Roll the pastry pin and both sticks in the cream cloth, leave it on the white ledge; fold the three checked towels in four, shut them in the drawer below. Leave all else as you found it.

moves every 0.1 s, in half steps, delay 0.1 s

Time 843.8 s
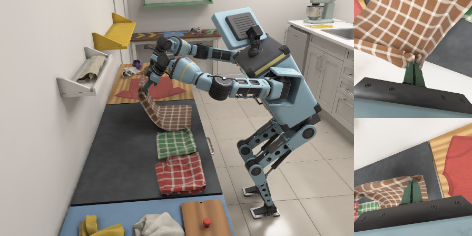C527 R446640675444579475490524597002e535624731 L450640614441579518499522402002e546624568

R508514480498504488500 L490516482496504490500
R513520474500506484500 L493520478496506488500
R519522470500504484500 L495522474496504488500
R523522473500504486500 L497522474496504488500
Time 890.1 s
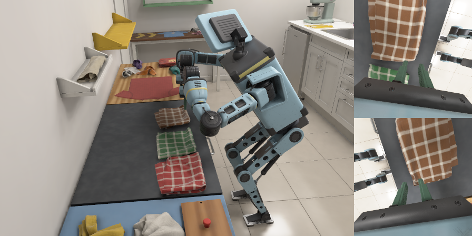C527 R507671653494599487400493493029e517633734 L511671612492599512600507507028e535658541

B478519500
B474522500
B471526500
B468529500
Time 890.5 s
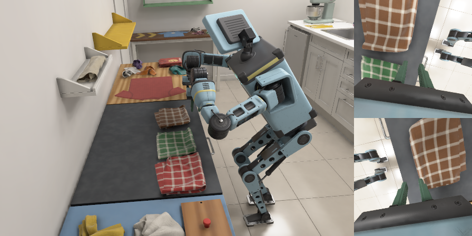C527 R520671644494599487400493493029e528633725 L524671602492599512600507507028e547658532

R500500498 B465531500
B463533500
B461535500
B460536500
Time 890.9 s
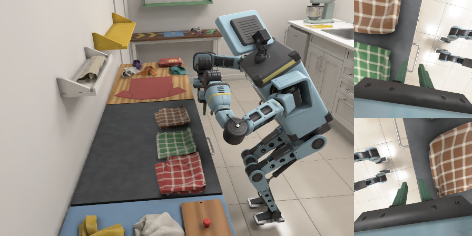C527 R535671632494599487400493493029e546633712 L539671591492599512600507507028e565658519

B458537500
B458537500
B458537500
B459537501
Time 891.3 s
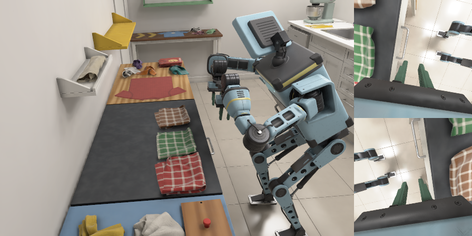C527 R555671617494599487400493493029e566633696 L559671575492599512600507507028e584658503

L500500500 B460536501
B462534500
B464532500
B466530500
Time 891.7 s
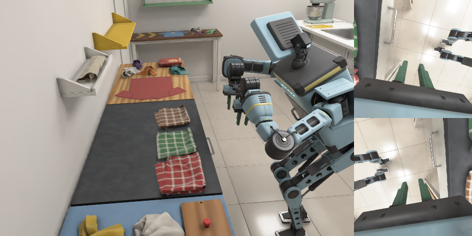C527 R574671602494599487401493493029e584633682 L578671561492599512600507507028e603658489

B469528500
B472525500
B476521500
B480518500
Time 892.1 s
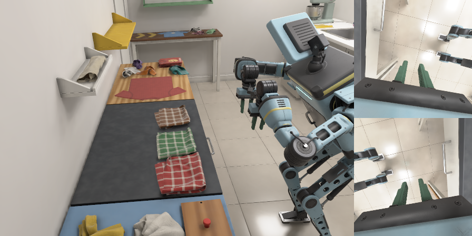C527 R588671591494599487401493492029e597633672 L592671550492599512600507507028e616658479

B484514500
B488510500
B493507500
hold
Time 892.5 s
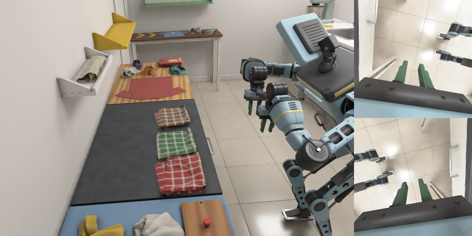C527 R595671586494599487401493493029e603633667 L599671545492599512600507507028e622658474

hold
hold
hold
hold
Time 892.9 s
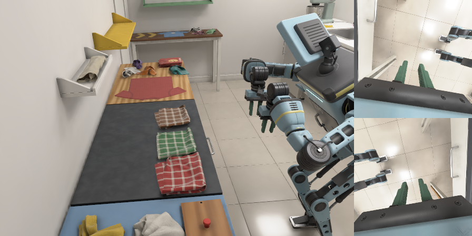C527 R595671586494599487401493493029e603633667 L599671545492599512600507507028e622658474

hold
hold
R488504502502500510500 L500498490498514500500e504484486
R474510503504502520500 L500494480494528498503e507468474
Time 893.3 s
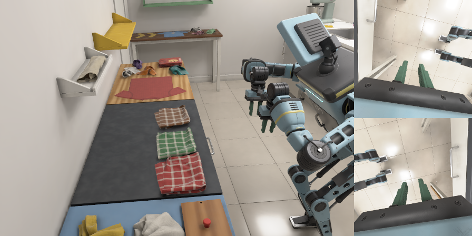C527 R595671586493599487401492493029e603633667 L599671544492599512600507505028e622657473

R466514503503502522500 L499492472494532498500e509460470
R460518503503502524503 L499490468494532498500e513462466
R458524505503502524500 L497488464494532500500e517462466
R456524505501502522500 L497488460494532500504e519462468
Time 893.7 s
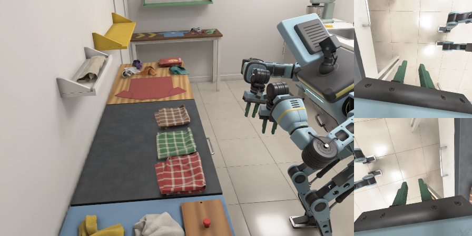C527 R587675587476597491403475494032e603633668 L599669538496600508598506481031e625648466

R452528505503502522500 L497488458494532498500e521462467
R450530505503500524500 L497488458494532498500e521464471
R454530503503500524500 L497486458494532498500e521466473
R456530503503502524504 L497488460494532498504e523466473
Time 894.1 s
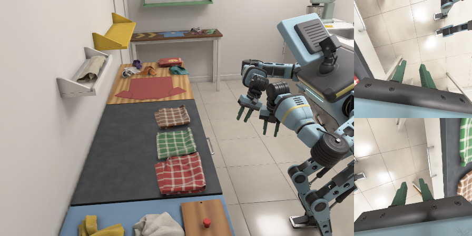C527 R576681588459591493409459494032e603636668 L598666528498600505590503457035e630640460

R460530501503502524500 L497488464494532500500e518466480
R462528501501502524500 L497488468494532500500e518470480
R466532501501502524500 L497490470496534498500e518472482
R470532499499500524500 L497490474498534500500e518474484
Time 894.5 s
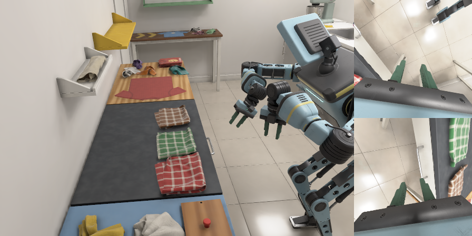C527 R567688588444582495418443494036e603640667 L597664521500600501577500436039e634633455

R470536497499500524500 L497492474500532500500e518474486
R472540497499500524500 L497492476500532500500e520474485
R474542497497500524500 L495492476500532500500e518474484
R476542499497498524500 L497492478500532500500e518476488
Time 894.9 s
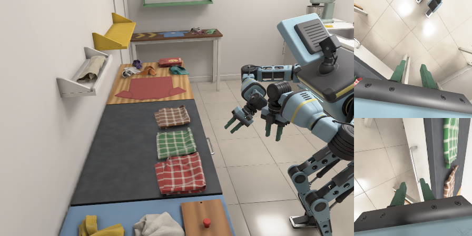C527 R560697587428569495431428495036e603646665 L596662514500600500555500417039e638627452

R478538499497498524500 L496492480500532500500
R482536498497500524500 L496494484500534500500
R486526498499500524500 L496494488500534500500
R490516498499500522500 L498496490500530500500
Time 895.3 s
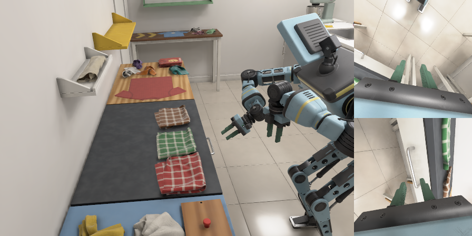C527 R556705587418557494443418496036e604654664 L595660511500600500535500406039e640626450

R494508500498500514500 L500498494500518500500
hold
hold
hold
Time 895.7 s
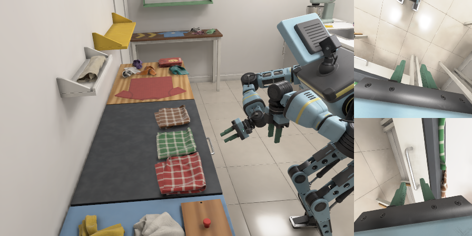C527 R555706587414550494450413497036e604656664 L595660510500600500524500403039e641627450

R488508498
R474516497502500500497
R464522497
R458526497500498500497
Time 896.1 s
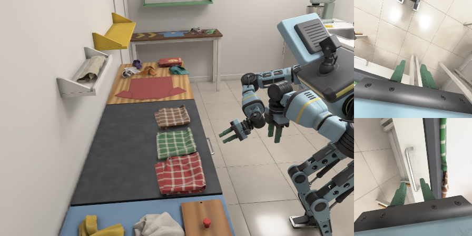C527 R551709587414550494450413496033e604657662 L595660510500600500524500403039e641627450

R460526497
R462524497
R468518497
R474514497e496500486
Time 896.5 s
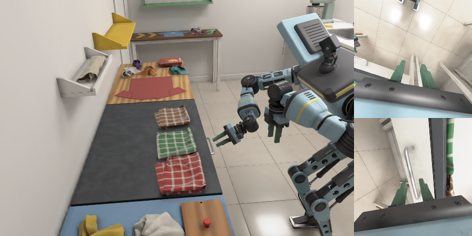C527 R542714586414550494450413496032e604660659 L595660510500600500524500403039e641627450

R478514497
R478512497
R480510500
R484508500
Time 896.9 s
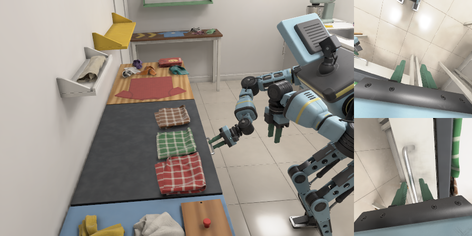C527 R537717586414550494450413496032e604660657 L595660510500600500524500403039e641627450

R488508498
R492506500
R496502500
hold
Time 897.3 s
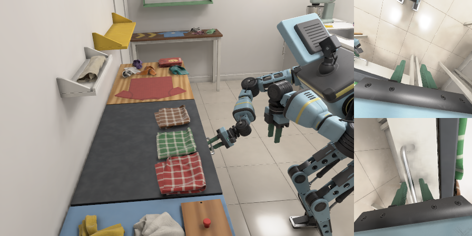C527 R535719586414550494450413496032e604661656 L595660510500600500524500403039e641627450

hold
R500500500502500500468
hold
R500500500500500500500
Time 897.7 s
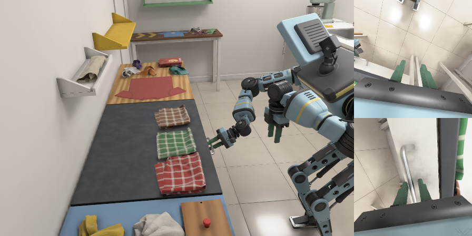C527 R535719586414550494450414496013e604661656 L595660510500600500524500403039e641627450

hold
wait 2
R502498500
R506498500
R510498500
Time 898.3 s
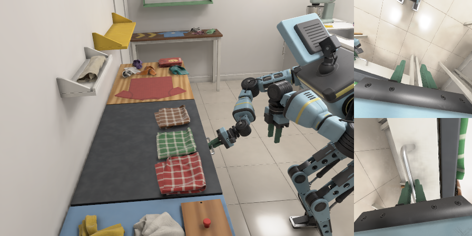C527 R535719586414550494450414497012e604661656 L595660510500600500524500403039e641627450

R514498500
R516498500
R516498500
R516498500
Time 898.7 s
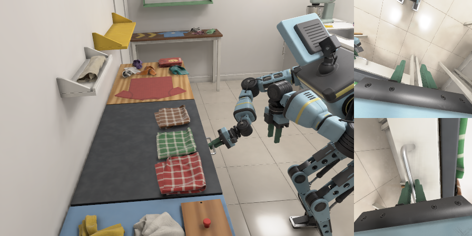C527 R537719586414550494450414497012e604661657 L595660510500600500524500403039e641627450

R516498500
R514498500
hold
hold
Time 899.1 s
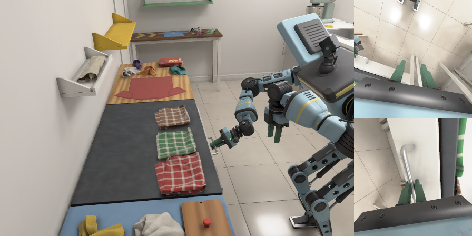C527 R539719586414550494450414497012e604662658 L595660510500600500524500403039e641627450

hold
R510498500
R522498501
R536498503
R544498503
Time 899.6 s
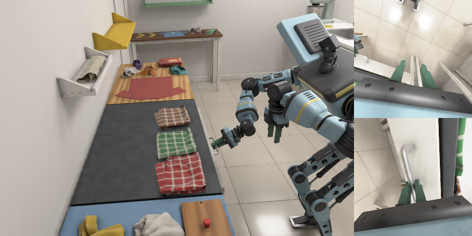C527 R543719586414550494450414497012e605662659 L595660510501600500524500403039e641627450

R548498503
R548498503
R548498503
R548498503
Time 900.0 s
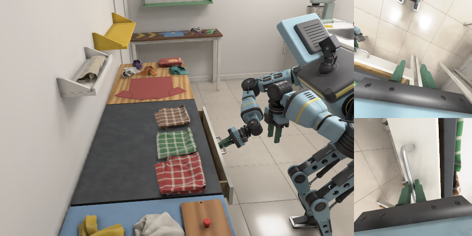C527 R553719587414550494450413497012e606664662 L595660510501600500524500403039e641627450

R546498503
R546498503
R548498503
R548498501
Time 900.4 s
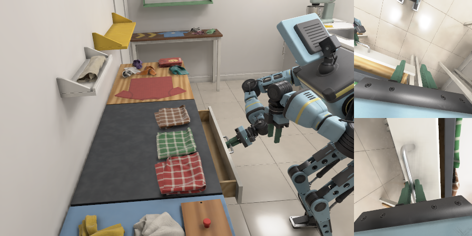C527 R563719588414550494450413497012e608667663 L595660510501600500524500403039e641627450

R548498501
R548500501502498500500
R548500501
R548500501
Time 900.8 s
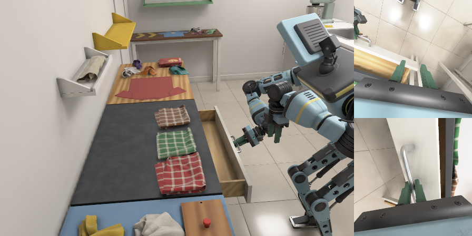C527 R573719588414550494450413497012e609670664 L595660510500600500524500403039e641627450

R548500501
R548500501
R544500501
R538500501
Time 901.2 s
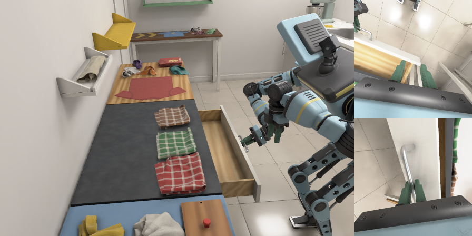C527 R582719589414550494450413497012e611673664 L595660510500600500524500403039e641627450

R526500499
R512500498
hold
hold
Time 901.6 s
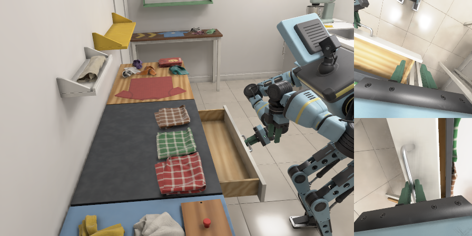C527 R585719589413550494450413497012e611674664 L595660510500600500524500403039e641627450

R504500498
R510500498
R514500498
R516500498
R514500498
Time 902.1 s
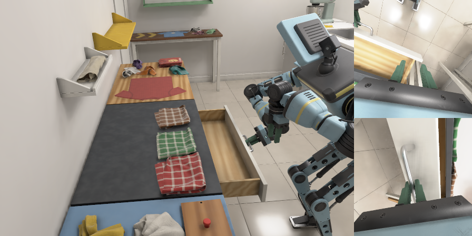C527 R587719590413550494450413497012e612675664 L595660510500600500524500403039e641627450

R514500498
R514500498
R516500498
R516500498
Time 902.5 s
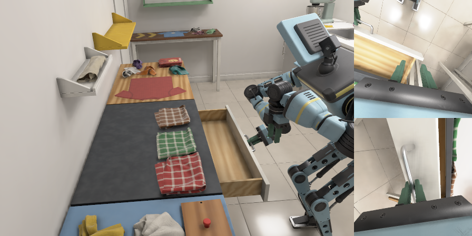C527 R590719590413550494450413497012e612676663 L595660510500600500524500403039e641627450

R514500498e498498494
R514500498e496496494
R514500498
R516500498
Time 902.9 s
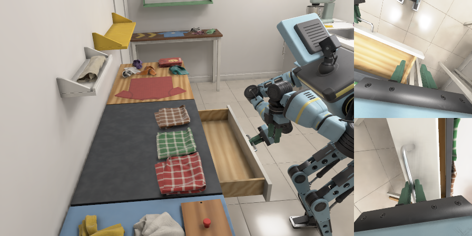C527 R592719590414550494450413497012e612676663 L595660510500600500524500403039e641627450

R516500498
R514500498
R514500498
R516500498
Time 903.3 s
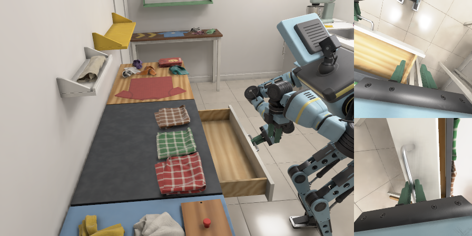C527 R595719590414550494450413497012e612677662 L595660510500600500524500403039e641627450

R516500498
R514500498
R514500498
R514500498
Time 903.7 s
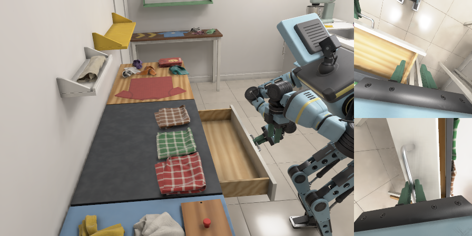C527 R597719590414550494450413497012e613678662 L595660510500600500524500403039e641627450

R514500498
R514500498
R516500498
R516500498
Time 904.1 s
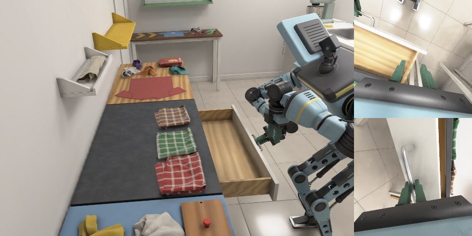C527 R600719591414550495450413497012e613679661 L595660510500600500524500403039e641627450

R514500498
R514500498
R514500498
R516500498
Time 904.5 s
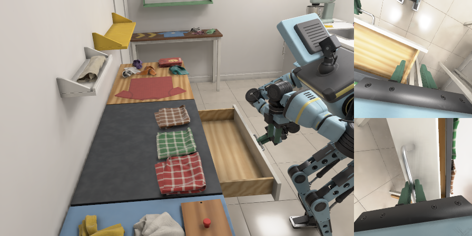C527 R602719591414550495450413497012e614681661 L595660510500600500524500403039e641627450

R516500498
R516500498
R514500498e498498492
R514500498e496498492
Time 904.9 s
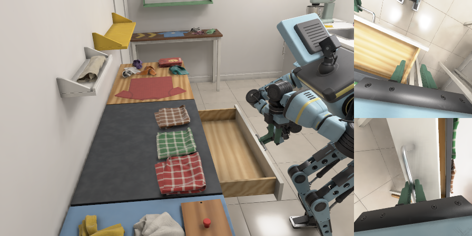C527 R605719591414550495450413497012e614681660 L595660510500600500524500403039e641626450

R514500498e504508496
R516500496e512518502
R516500498e518524506
R516500496e522528509
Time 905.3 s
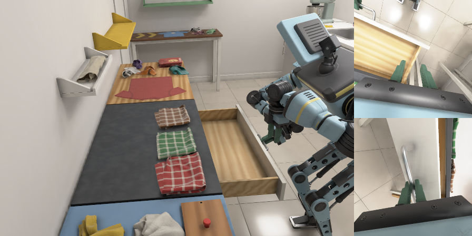C527 R607719591413550495450413497012e617685660 L595660510500600500524500403039e641627450

R514500496e524528511
R516500496e524526509
R516500496e524526507
R516500496e522524507
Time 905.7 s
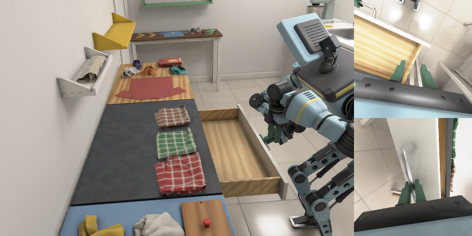C527 R610718591413550495450413497012e622691662 L595660510500600500524500403039e641626450

R516500496e520520504
R516502496e520520504
R514502496e520518504
R516502496e518518502
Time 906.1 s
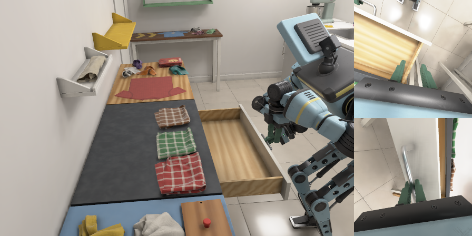C527 R612718591413549495451413497012e627695664 L595660510501600500524500403039e641626450

R500500498500500500500e496498498
hold
hold
hold
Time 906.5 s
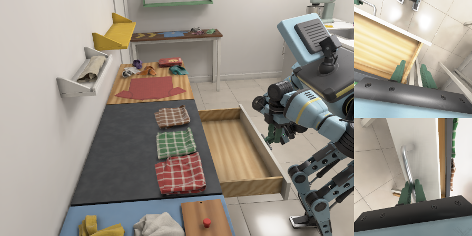C527 R612718591413549495451413497012e626694664 L595660510500600500524500403039e641626450

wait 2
R502500496502498498510
R502502496502498498503
R500500498500498500516
hold
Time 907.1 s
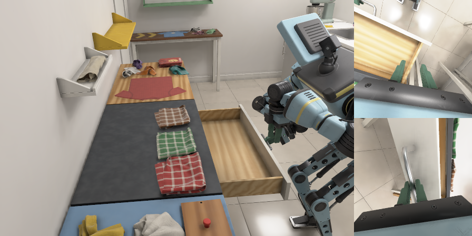C527 R612718591414550494450413496020e626694663 L595660510500600500524500403039e641626450

hold
R500502500
R502500500
R512494500e516516500
R524488501e542534505
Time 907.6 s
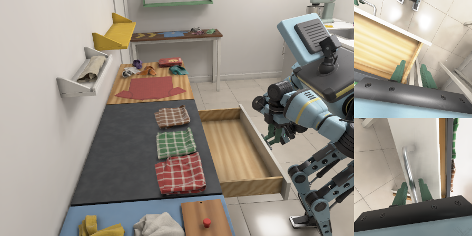C527 R612718591413550494450413496030e628696664 L595660510500600500524500403039e641627450

R530484503500500498503e560546507
R530484503e560542505
R518492502e536524501
Re512508498
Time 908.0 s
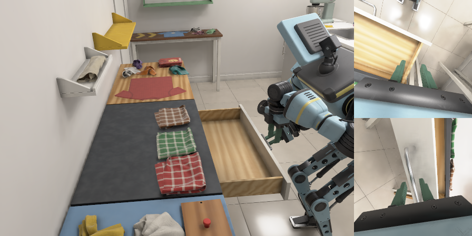C527 R618715592414550494450414496033e639704665 L595660510500600500524500403039e641626450

R500500500
hold
hold
hold
hold
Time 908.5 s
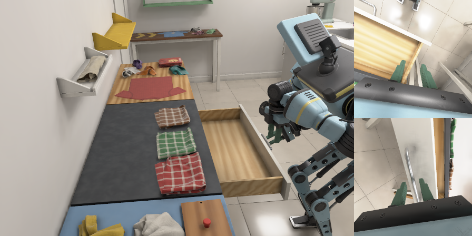C527 R618715592414550494450413496033e639704665 L595660510500600500524500403039e641627450

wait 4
R496482496500500506500
R490464492500500512500
R486450490500502512500
R482442490500502512504
